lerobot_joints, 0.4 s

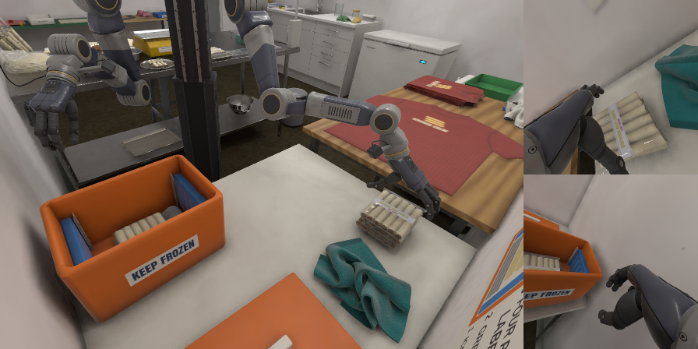R joints 38 -5 -34 131 1 -73 -4, 438 -203 253, 30 0 -96, 96 -1 30, 46, tips 15 17 124, 24 77 125, 6 77 125, -10 40 66, -22 39 59. L joints 37 41 26 55 -9 -58 -13, 472 641 106, -1 -1 -100, -68 -73 2, 96, tips 15 36 107, 21 -130 107, 4 -130 108, -12 -131 104, -30 -123 85. Torso joints 697. Base. Camera 977 235 597, -78 5 -62, 2 100 5
{"right_j1.pos": 37.8, "right_j2.pos": -4.6, "right_j3.pos": -34.1, "right_j4.pos": 131.2, "right_j5.pos": 1.3, "right_j6.pos": -73.2, "right_j7.pos": -4.4, "right_grip.pos": 47, "right_thumb_x.pos": 15.2, "right_thumb_y.pos": 16.5, "right_thumb_z.pos": 124.3, "right_index_x.pos": 23.8, "right_index_y.pos": 77.2, "right_index_z.pos": 125.3, "right_middle_x.pos": 6.4, "right_middle_y.pos": 77.0, "right_middle_z.pos": 125.2, "right_ring_x.pos": -10.0, "right_ring_y.pos": 40.0, "right_ring_z.pos": 66.1, "right_little_x.pos": -21.7, "right_little_y.pos": 39.5, "right_little_z.pos": 59.0, "left_j1.pos": 36.8, "left_j2.pos": 41.1, "left_j3.pos": 26.3, "left_j4.pos": 55.5, "left_j5.pos": -9.2, "left_j6.pos": -58.0, "left_j7.pos": -13.1, "left_grip.pos": 100, "left_thumb_x.pos": 15.2, "left_thumb_y.pos": 35.9, "left_thumb_z.pos": 106.5, "left_index_x.pos": 21.1, "left_index_y.pos": -129.9, "left_index_z.pos": 106.8, "left_middle_x.pos": 3.9, "left_middle_y.pos": -130.4, "left_middle_z.pos": 108.1, "left_ring_x.pos": -12.2, "left_ring_y.pos": -130.8, "left_ring_z.pos": 104.1, "left_little_x.pos": -30.1, "left_little_y.pos": -123.5, "left_little_z.pos": 85.4, "t1.pos": 696.8, "forward.pos": 0.0, "left.pos": 0.0, "turn_left.pos": 0.0}

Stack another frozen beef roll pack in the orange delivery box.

{"right_j1.pos": 37.8, "right_j2.pos": -4.6, "right_j3.pos": -34.1, "right_j4.pos": 131.2, "right_j5.pos": 1.3, "right_j6.pos": -73.2, "right_j7.pos": -4.4, "right_grip.pos": 47, "right_thumb_x.pos": 15.1, "right_thumb_y.pos": 16.2, "right_thumb_z.pos": 124.5, "right_index_x.pos": 23.6, "right_index_y.pos": 77.4, "right_index_z.pos": 125.1, "right_middle_x.pos": 6.5, "right_middle_y.pos": 77.5, "right_middle_z.pos": 125.4, "right_ring_x.pos": -10.0, "right_ring_y.pos": 40.2, "right_ring_z.pos": 65.6, "right_little_x.pos": -21.3, "right_little_y.pos": 39.7, "right_little_z.pos": 58.3, "left_j1.pos": 38.3, "left_j2.pos": 40.2, "left_j3.pos": 26.1, "left_j4.pos": 51.4, "left_j5.pos": -5.3, "left_j6.pos": -53.8, "left_j7.pos": -19.2, "left_grip.pos": 100, "left_thumb_x.pos": 15.3, "left_thumb_y.pos": 36.1, "left_thumb_z.pos": 106.3, "left_index_x.pos": 21.1, "left_index_y.pos": -130.2, "left_index_z.pos": 106.6, "left_middle_x.pos": 4.0, "left_middle_y.pos": -130.4, "left_middle_z.pos": 108.0, "left_ring_x.pos": -12.1, "left_ring_y.pos": -130.8, "left_ring_z.pos": 104.1, "left_little_x.pos": -30.6, "left_little_y.pos": -125.0, "left_little_z.pos": 83.1, "t1.pos": 696.8, "forward.pos": 0.0, "left.pos": 0.0, "turn_left.pos": 0.0}
